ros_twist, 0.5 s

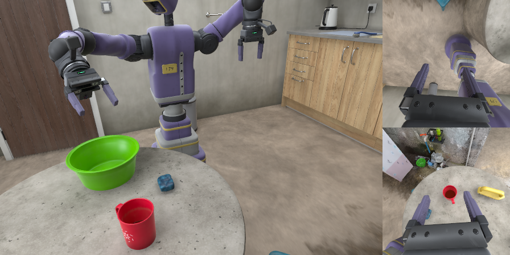R 569 -305 342, 74 34 -58, 42 -91 0, 68. L 318 232 355, 0 0 -100, 0 -100 0, 68. Camera 1130 -261 525, -86 27 -44, 32 95 -5

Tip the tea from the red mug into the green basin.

right_twist: {linear: {x: 0.000, y: 0.000, z: -0.092}, angular: {x: 0.01, y: 0.02, z: 0.00}}
right_gripper: {position: 0.068}
left_twist: {linear: {x: 0.000, y: 0.000, z: -0.090}, angular: {x: 0.00, y: 0.00, z: 0.00}}
left_gripper: {position: 0.068}
